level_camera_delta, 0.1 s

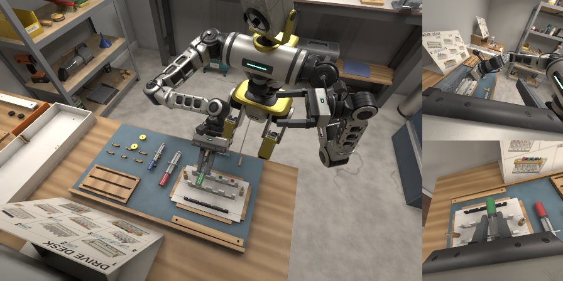R -28 637 373, -24 67 -71, -95 0 31, 20. L 199 445 467, -97 17 16, 16 0 99, 110. Base. Camera 771, 0 79 62, 100 1 0

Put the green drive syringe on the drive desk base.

R541512484500500500480 L500500500 B500500500
